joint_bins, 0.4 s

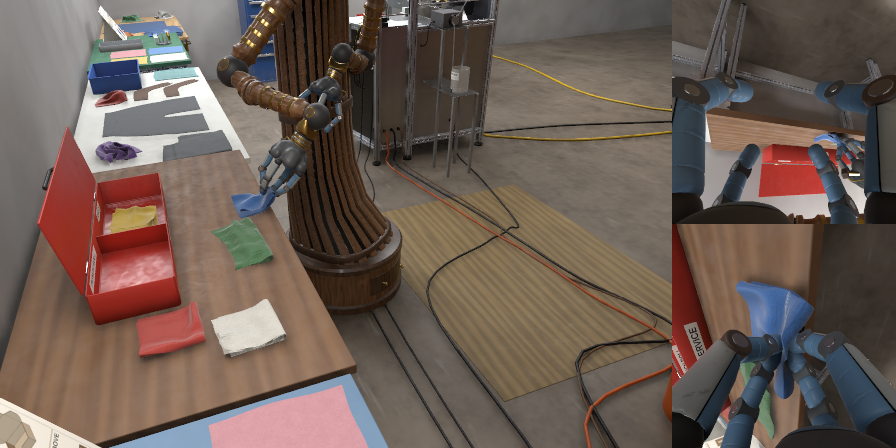R joints -49 -47 60 110 5 -103 -16, 200 -713 892, -37 -51 -77, 90 2 -44, 4, tips 0 -11 178, 14 3 178, 2 12 178, -12 -3 178. L joints -32 -20 -45 126 5 -80 -76, 57 -262 959, -13 -58 -81, 81 41 -42, 99, tips 0 60 179, 59 0 179, 0 -59 179, -60 0 179. Torso joints 532. Base. Camera 1195 -1753 1599, -50 70 -51, 83 56 -3

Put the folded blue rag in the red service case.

142 119 158 149 173 127 102 0 128 128 128 128 128 128 128 128 128 128 128 128 128 128 128 128 128 128 128 130 128 128 128 128 128 128 128 128 128 128 128 128 128 128 128 128
